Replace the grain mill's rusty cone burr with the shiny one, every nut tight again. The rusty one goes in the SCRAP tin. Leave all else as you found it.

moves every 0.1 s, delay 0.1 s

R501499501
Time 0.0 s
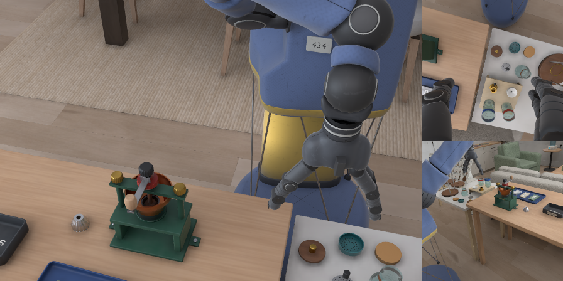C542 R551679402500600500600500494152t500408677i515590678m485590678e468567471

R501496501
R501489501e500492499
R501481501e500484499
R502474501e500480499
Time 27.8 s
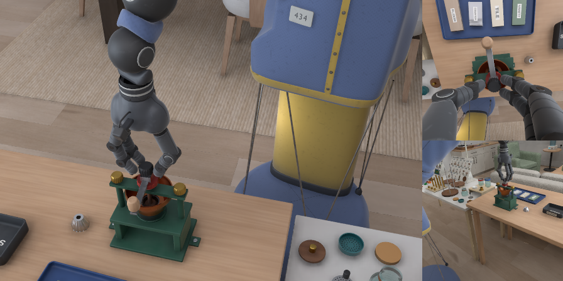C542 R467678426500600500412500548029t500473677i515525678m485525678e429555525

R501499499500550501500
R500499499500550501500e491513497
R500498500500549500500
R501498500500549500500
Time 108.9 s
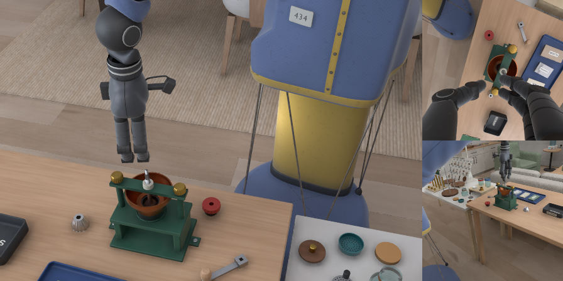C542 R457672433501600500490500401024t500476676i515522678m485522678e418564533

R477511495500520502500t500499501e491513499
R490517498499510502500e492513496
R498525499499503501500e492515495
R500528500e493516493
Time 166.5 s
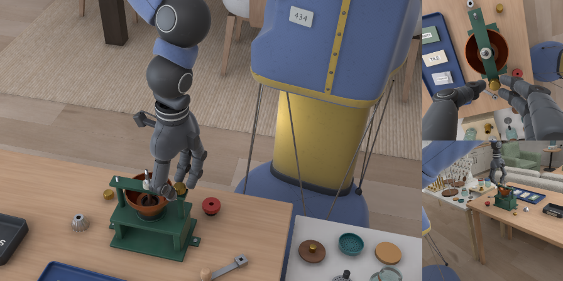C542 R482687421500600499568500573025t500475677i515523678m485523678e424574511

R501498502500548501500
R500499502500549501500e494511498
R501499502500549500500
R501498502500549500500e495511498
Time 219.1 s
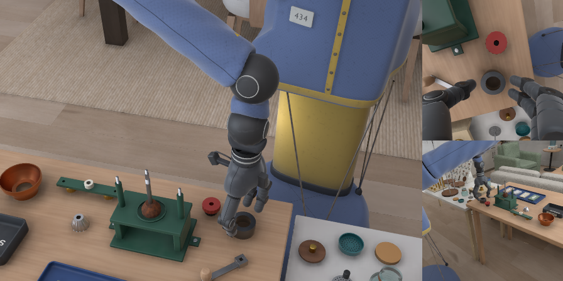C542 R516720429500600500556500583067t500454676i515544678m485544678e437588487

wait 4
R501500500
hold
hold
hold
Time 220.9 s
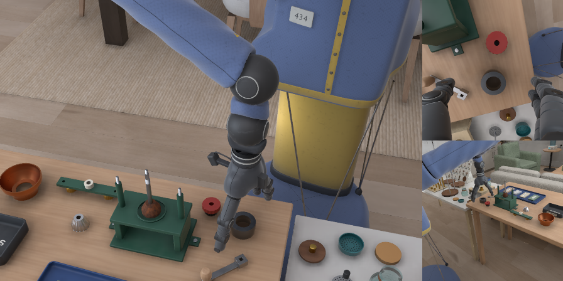C542 R516721429500600500556500583152t500408677i515590678m485590678e437588487

R502482501t500513500i500488500m500488500
R501471500t500512500i500489500m500489500
R501462500t500509499i500490499m500490499e499479513
R501456500t500507500i500489500m500489500e500475515
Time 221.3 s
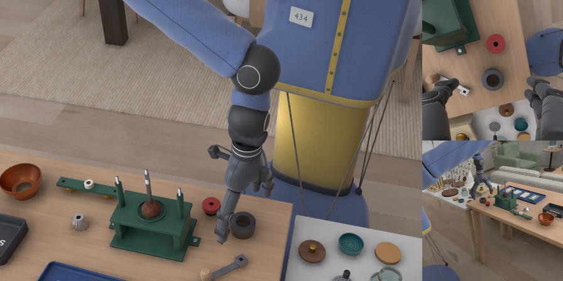C542 R516712429500600500556500583135t500420677i515578679m485578679e437581491

R501455501t500506500i500489500m500489500e501475516
R501456500t500506500i500488500m500489500e500477516
R500457500t500507500i500489500m500489500e502478515
R496460500500498499500t500507500i500489500m500489500e498482517
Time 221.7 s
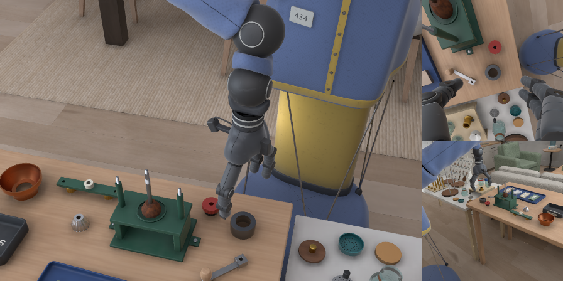C542 R516695429500600500556500583116t500427677i515566678m485567678e437573496

R489467500499497498500t500508500i500488500m500489500e489489521
R481475499499496496500t500508500i500488500m500488500e482496524
R476481499499495495500t500509500i500488497m500488498
R474484499499494495500t500509500i500488491m500488493
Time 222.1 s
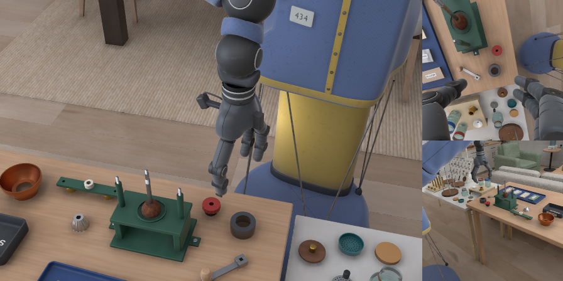C542 R511681429503600499552499585094t500436677i515552678m485553678e433567506

R474485498498494495500t500509500i500488486m500488487
R473486498498494495500t500509500i500488485m500488484
R472488499499494495500t500511495i500497492m500491488
R471490498499494495500t500512490i500497495m500497494e482506521
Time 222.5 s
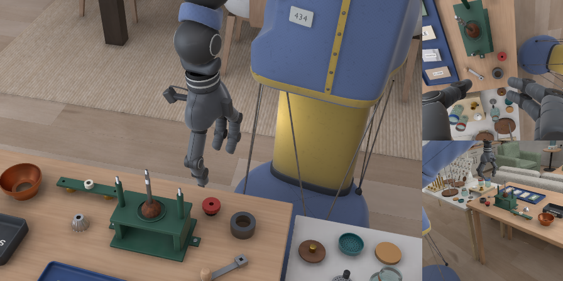C542 R499675428512599497544497590067t500447677i515536665m485537666e424569517

R471492498499494495500t500512485i500498498m500498498e483506520
R471495499499494495500t500512486e484509518
R470497498499494495500t500508497i500498499m500496499e485511517
R469498498500494494500t500497504i500499500m500499500e486511515
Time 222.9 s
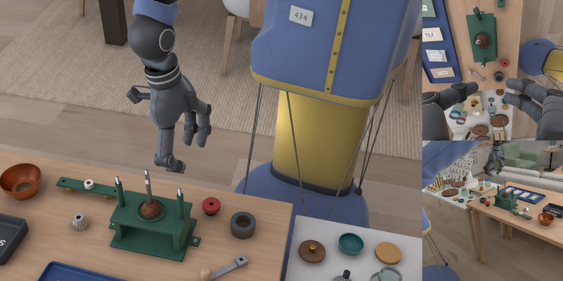C542 R484672427521598497534495594045t500465661i515532660m485532660e415572528

R470499498500495495500t500498500e488510512
R472499498499495495500t500501495e490509510
R474499498499495496500t500503496i500499500m500499500
R480501499500496497500t500506497i500495498m500496498
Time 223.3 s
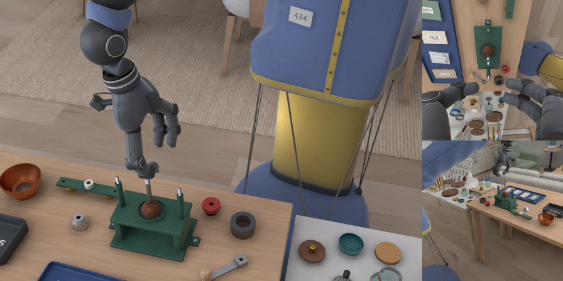C542 R471672426530595499526493596044t500465660i515532660m485531660e410576533

R491507500t500501499i500499500m500501500
R499508500t500503498i500498500m500499500
R501504500t500499499i500503501m500503501
hold
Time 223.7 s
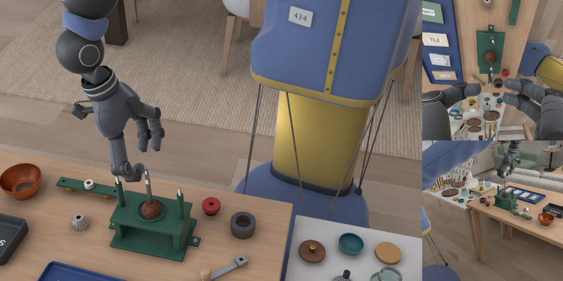C542 R466674426532595500523492597039t500468659i515529660m485530659e409577532

hold
Ri500501500
R502500501
R502505501e499508500
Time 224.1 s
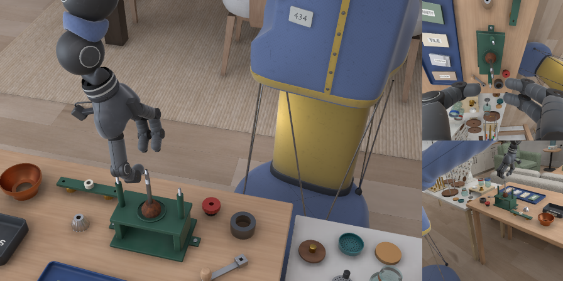C542 R466675426532595500523492597042t500467658i515532660m485531660e409578532

R501511500e499515500
R501518500e499521499
R501523500e498524499
R502525501e498526499
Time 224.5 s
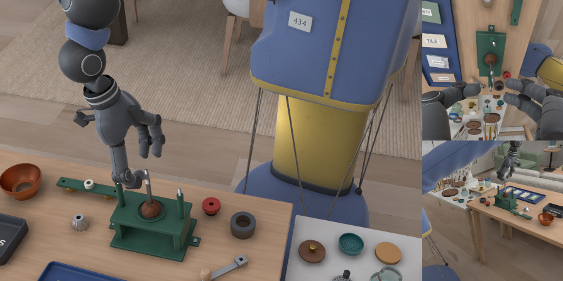C542 R466680426532595500523492597042t500467658i515532660m485532660e409583532

R502521501e499525500
R501520501e499524500
R501520501e499523500
R501519500e499523499
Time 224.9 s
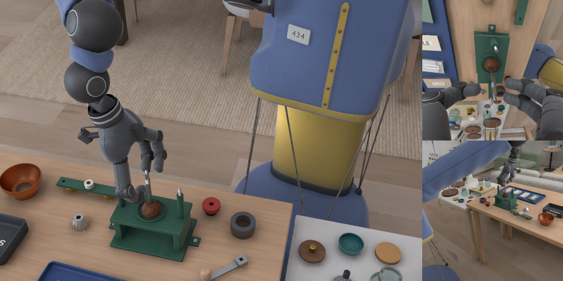C542 R466692426532595500523492597042t500467658i515532660m485532660e409595532

R502519500e499523499
R502519500e499522500
R501518501e499522500
R501518501e499522500
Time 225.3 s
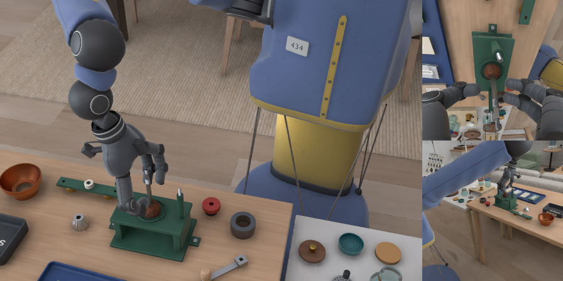C542 R467700426532595500523492597042t500467658i515532660m485532660e409602532

R501518501e499522500
R501516500e500520500
R501510500e501515500
hold
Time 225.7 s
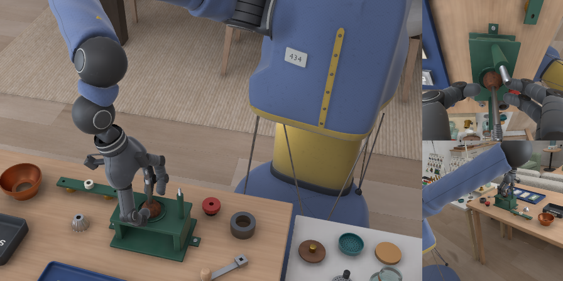C542 R466708426532595500523492597042t500467658i515532660m485532660e409610532

hold
R502498500
hold
hold
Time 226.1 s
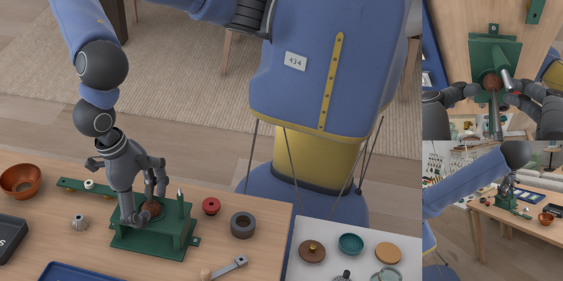C542 R466709426532595500523492597042t500467658i515532660m485532660e409612532

hold
R501501501
R501502501
R501502500500500499500
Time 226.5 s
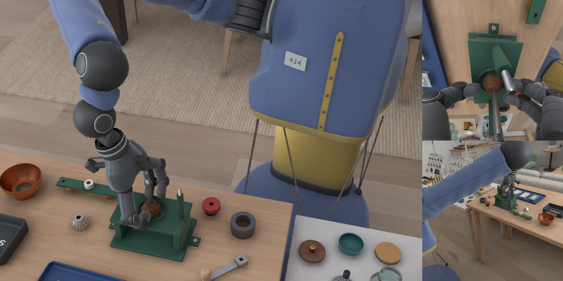C542 R466710426532595500523492597042t500467658i515532660m485532660e409612532

R501502500
R501502500
R501502501
R502501501
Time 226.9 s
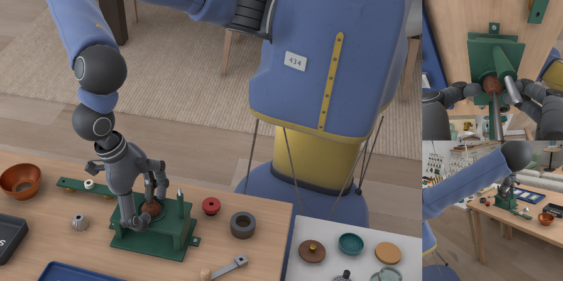C542 R467711426533595500523492597042t500467658i515531659m485532660e409613532

R501498500
R501498500i500501501
hold
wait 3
Rt500505500i500496500m500496500
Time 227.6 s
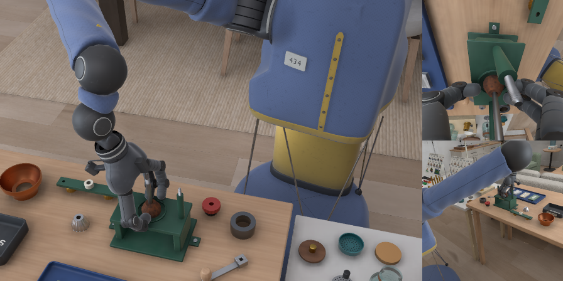C542 R467711426532595500523492597042t500467658i515531660m485532660e409613532

R501499501t500513500i500488500m500488500
hold
Rt500499500i500500499m500501500
Rt500502497i500496497m500501499
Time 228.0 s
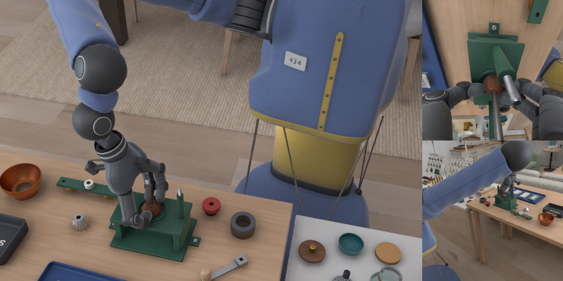C542 R466711426532595500523492597029t500473660i515527662m485523660e409613532

Rt500508494i500491495m500497497
Rt500512493i500489495m500492495
Rt500511494m500493496
Rt500514494i500486495m500492497
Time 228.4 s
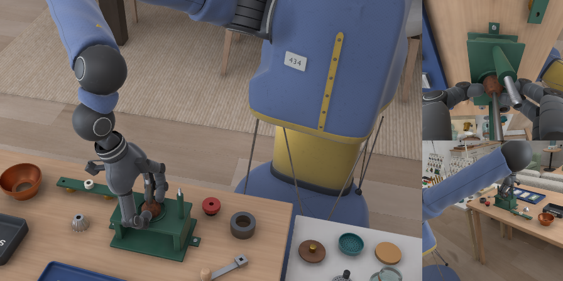C542 R466711426533595500523492597029t500473658i515528660m485522658e409613532

hold
R501497500t500511495i500488496m500494499
Rt500510496i500489496m500495499
hold
Rt500510495m500495498
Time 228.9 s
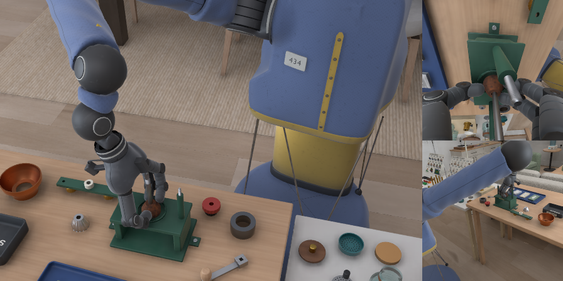C542 R466711426533595500523492597029t500474659i515527661m485522659e409613532

hold
hold
R501495501e499498500
R501488501e499492500
R502481501i500488495e499485499
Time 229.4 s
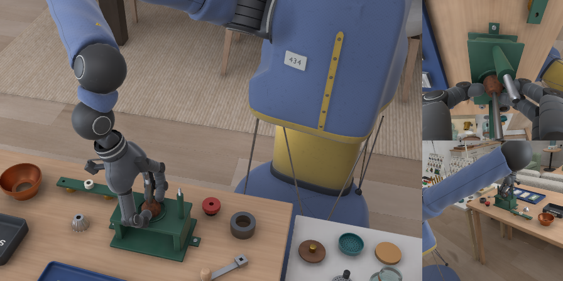C542 R466710426533595500523492597029t500474659i515527661m485522659e409613532

R502475500e500480499
R501471500t500512493i500487494m500493497e501478500
R501474501t500513493i500486494m500492497e500480500
R501477501t500514492i500485493m500492496e499481499
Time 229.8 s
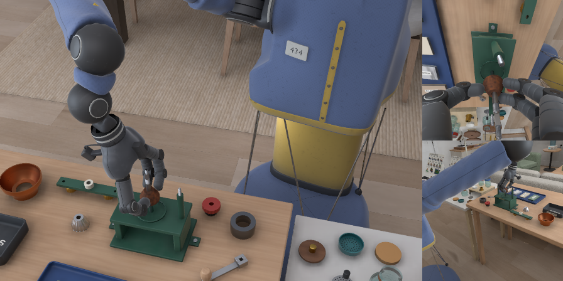C542 R466698426533595500523492597029t500474659i515527661m485522659e409602533

R501477500e499480499
R501477500e500480499
R502478501e500481499
R502479501e499482499
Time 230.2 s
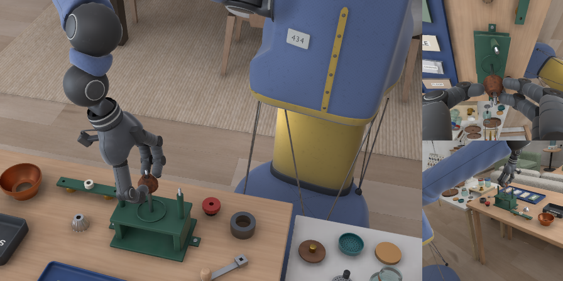C542 R466690426533595500523492597029t500474659i515527661m485522659e409594533

R501479500e499482499
R501478500e499481499
R501477500e499480499
R501479501e499481499
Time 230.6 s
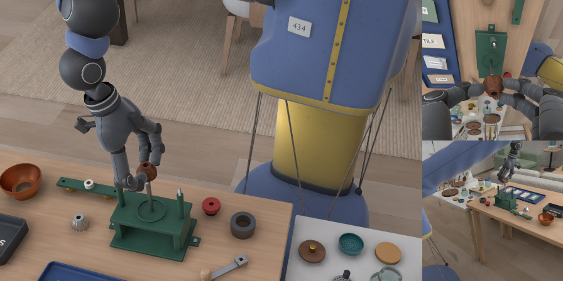C542 R466680426533595500523492597029t500474659i515527661m485522659e409583533

R501485501e498485499
R501492501
hold
hold
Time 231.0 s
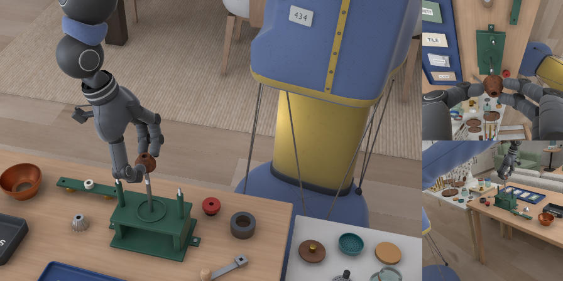C542 R466677426533595500523492597029t500474659i515527661m485522659e409579532

hold
R502497500
R502497500
R501491500
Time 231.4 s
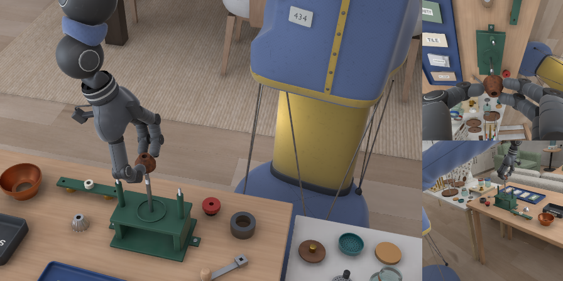C542 R466676426533595500523492597029t500474659i515527661m485522659e409579532

R500483501
R495484501499502500500
R488490500500504500500
R475497499500508500500
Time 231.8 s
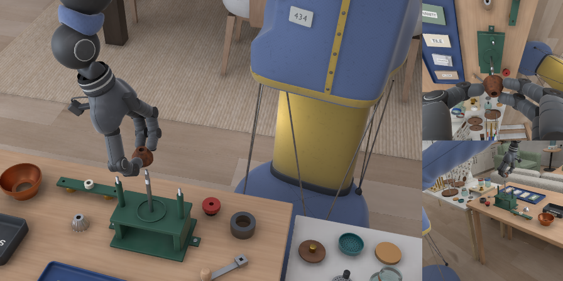C542 R463671426533595499526492596029t500474659i515527661m485522659e408578535

R464503497500513501500
R457510497500516500500e487514514
R455515497500516500500e486516515
R455519498500516501500e486519514
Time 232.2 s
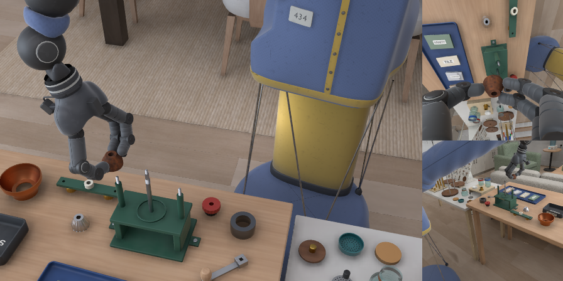C542 R448675424532594493543492590029t500474659i515527661m485522659e405581539

R454521498500517501500e486521513
R454520497499517501500e488519512
R454519497499517501500
R455519497500518501500
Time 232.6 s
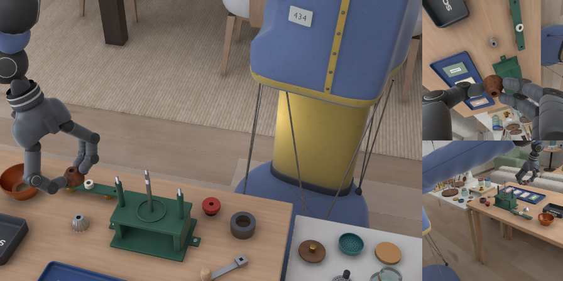C542 R427684422529594485564492576029t500474659i515527661m485522659e399589545

R455520497500518500500
R454520497499517501500
R454520497499517501500e493517505
R455520497500517501500e495515501
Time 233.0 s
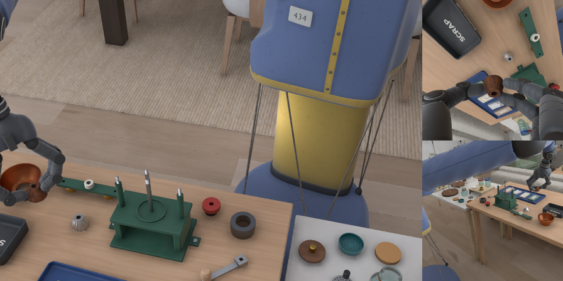C542 R404695421524594477583492555028t500474659i515527661m485522659e394599550

R455519497500517501500e495517500
R455519496499517501500e495517499
R456519496499517501500
R462516497500515501500
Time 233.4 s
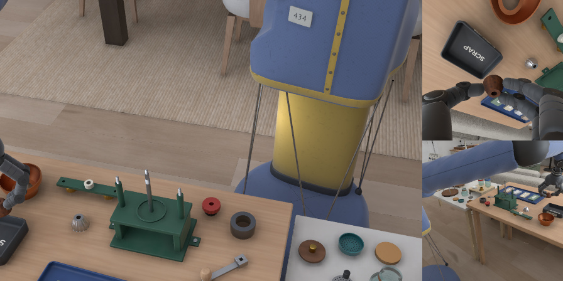C542 R383705419518594472594492532028t500474659i515527661m485522659e392605550

R471513498500512501500
R484510498499507501500
R494509499
R500506500
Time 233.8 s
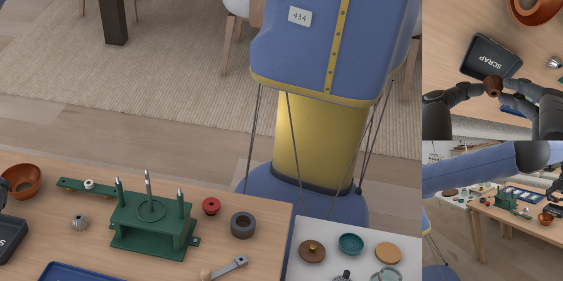C542 R374710418514594470597492521028t500474659i515527661m485522659e391608549

hold
hold
hold
hold
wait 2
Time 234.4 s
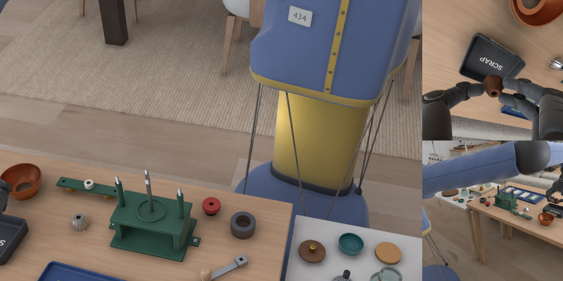C542 R374712418514594470597492521028t500474659i515527661m485522659e391610549

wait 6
R503505501500502500500
R504513502
R504519503500502500500
R503520502
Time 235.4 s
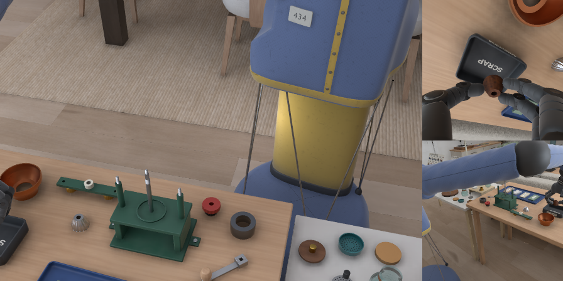C542 R375718418513594470598492519028t500474659i515527661m485522659e390613550

R502519502e499511494
R502516500e500508494
R502511500e500507495
R501508501e500507495
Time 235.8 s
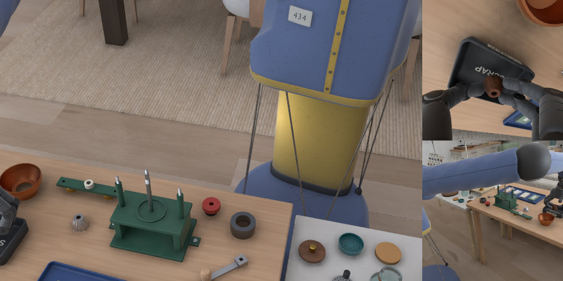C542 R376726418513594470598492518028t500474659i515527661m485522659e390616549

R501505501
R501504501
R501501501
hold
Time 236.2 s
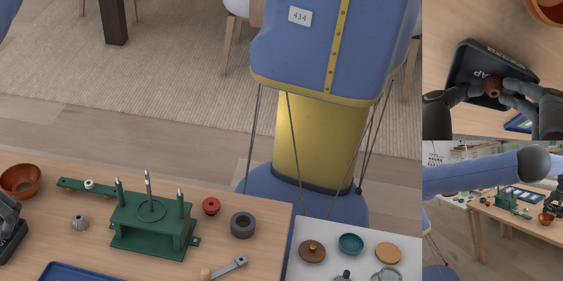C542 R375729419513594470598492518028t500474659i515527661m485522659e390617548

hold
Rt500511494i500489495m500494498
R501498500500499500500t500504498i500496498m500498499
Rt500499500i500501500m500501500
Rt500498500i500502500m500502500
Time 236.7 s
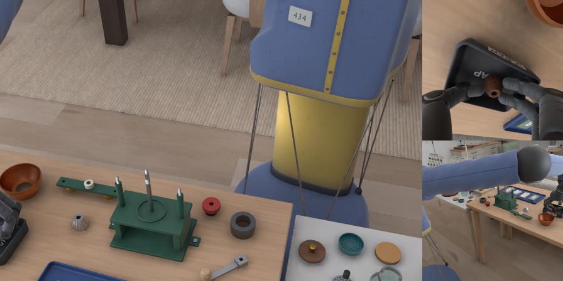C542 R375729418514594470598492519029t500474659i515527661m485522659e390617548

Rt500496500i500504500m500504500
Ri500502500m500505501
R501496501i500500499m500504501
R501489501m500503501
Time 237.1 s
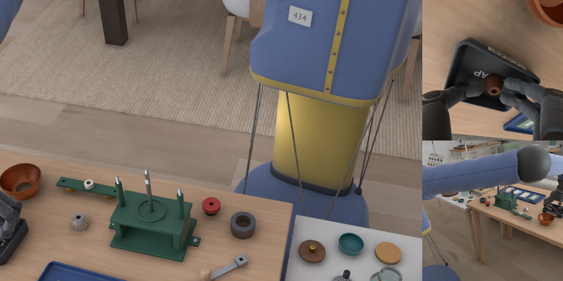C542 R375728418514594470598492519036t500470659i515530661m485526659e390617548

R502479501
R502471500i500499500
R502469500t500497500i500503500m500505500
R504476501501499500500t500496500i500504500m500506500
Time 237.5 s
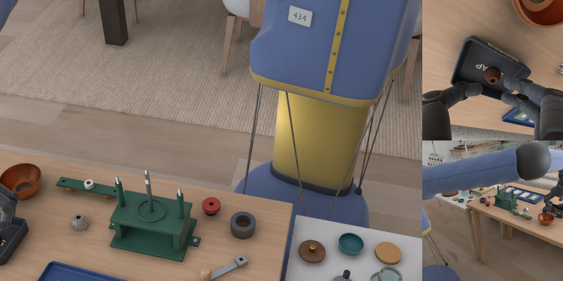C542 R375719419514594470598492519036t500470659i515529660m485528660e390614550

R506483501501496500500t500496500
R509488502501491500500e504492491
R511489502501487501500
R513489502502484501500e505495487
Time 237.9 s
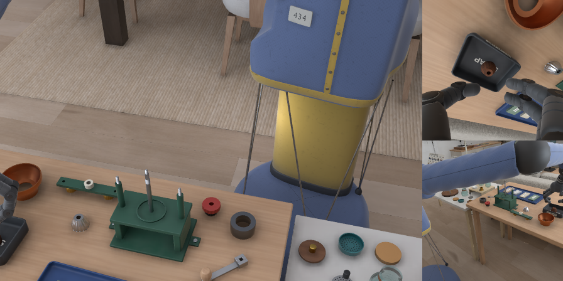C542 R378713419516595472596492528045t500466659i515533660m485533660e391610549

R516490503502482501500e504501485
R517490503502482501500
R517490504502482501500
R518489504502482501500
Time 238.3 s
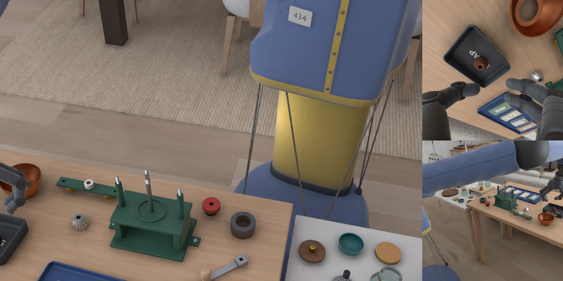C542 R384709420521596479585493552045t500465659i515533660m485534660e393607545

R518488503502481502500
R518489503502481502500
R517490503502482501500
R517489503502482501500
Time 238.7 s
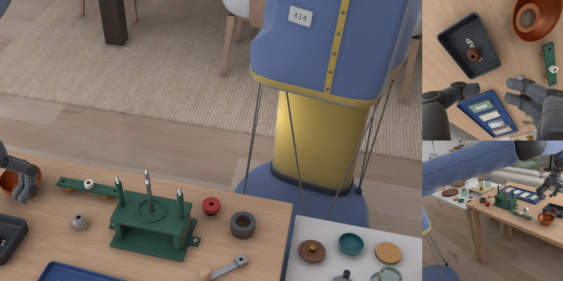C542 R393705422524597489565493575045t500465659i515533660m485534660e397600539

R517489503501482502500
R518490503501482502500
R518490504501482502500
R519489503501482502500e513484483
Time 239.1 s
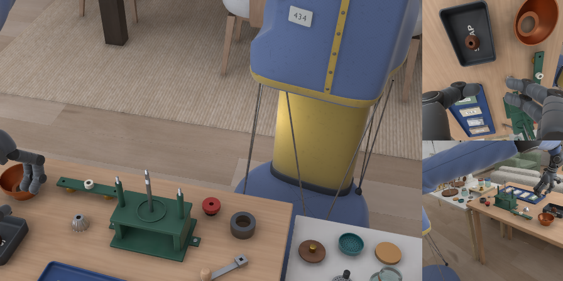C542 R399701423523597496545493589045t500465659i515533660m485534660e400595535

R518489504501482502500
R518489503501482502500
R518490504501482502500
R518489504501481502500
